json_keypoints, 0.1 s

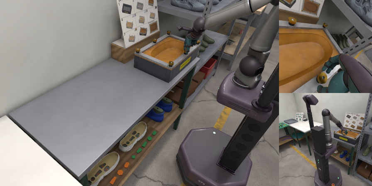R 440 -35 958, 0 0 -100, 52 -86 0, 40, tips 15 19 124, 23 74 125, 6 74 126, -10 40 66, -22 39 60. Base. Camera 57 1066 1509, 42 -64 -64, -81 -59 7
{"arm": {"points": [439.3, -35.0, 1078.1, 424.3, -9.2, 958.1, 455.1, -60.3, 958.1], "thumb": [14.8, 19.4, 124.2], "index": [23.4, 73.7, 125.5], "middle": [6.1, 74.3, 125.5], "ring": [-10.2, 40.3, 66.0], "little": [-21.5, 39.2, 59.7]}, "base": [0.0, 0.0, 0.000]}

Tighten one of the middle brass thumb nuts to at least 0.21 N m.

{"arm": {"points": [440.0, -33.4, 1077.8, 425.0, -7.5, 957.8, 455.9, -58.7, 957.8], "thumb": [15.0, 18.7, 124.2], "index": [23.4, 73.8, 125.5], "middle": [6.0, 74.3, 125.6], "ring": [-10.2, 40.4, 66.2], "little": [-21.3, 39.2, 59.7]}, "base": [0.0, -0.1, 0.000]}
